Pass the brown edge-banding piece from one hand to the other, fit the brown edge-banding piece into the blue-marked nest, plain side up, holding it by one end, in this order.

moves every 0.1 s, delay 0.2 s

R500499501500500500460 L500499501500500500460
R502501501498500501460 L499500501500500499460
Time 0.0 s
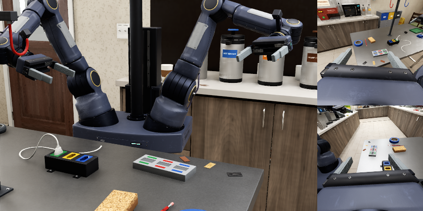C514 R430547521590531469467501406110e391492608 L574532519433531432431510572110e557493609

R506503501496499503460 L498501500500501498460
R512506500492498506460 L496503499500502496500
R518509499488498509460 L493506497500504494500
R522511499485497512460 L491508495499505492460
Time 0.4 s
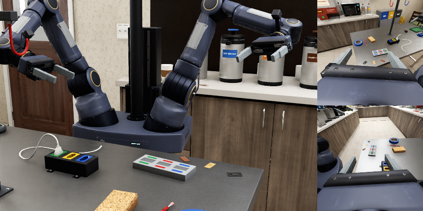C514 R431548521589533468468496405080e391492608 L574532519434532433432511572102e557493609

R522511499485497512460 L491509494499506491460
R522512499486496512472 L490510495500507491463
R522512499486496512500 L489510494500507490500
R523512499486496513500 L490510494499507490500
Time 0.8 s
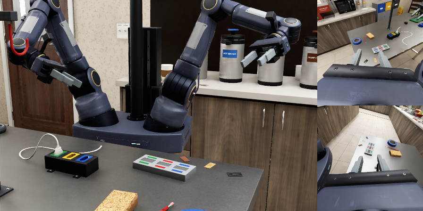C514 R441553520585540464475471408036e392491609 L570536517433540438440519577044e556492607

R522511499486496513500 L491509495499507491500
R522511499486495513500 L490509495500507491500
R522512499486494513500 L489509494500507491500
R522511499487494513500 L490510494500508491500
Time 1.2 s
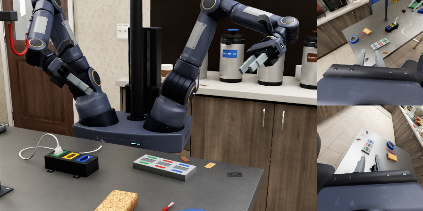C514 R451558519579547461489449415030e394491609 L566540514433549445452527583029e555492603

R522511499488494513500 L490510495500508491500
R522511499487494513500 L490509495499508491500
R522511499487493514500 L490509495499508491500
R521511499488493514500 L490509495500509492500
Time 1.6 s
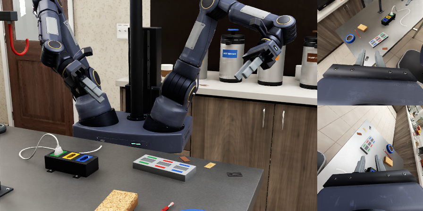C514 R461564518573554458508432427030e395491607 L562545511434558452466533588029e554491599

R522511499489493513500 L490509495500509492500
R522511499489493513500 L490509495500509492500
R522511500489493514500 L490509495500509492500
R521511500490492514500 L490509495500509493500
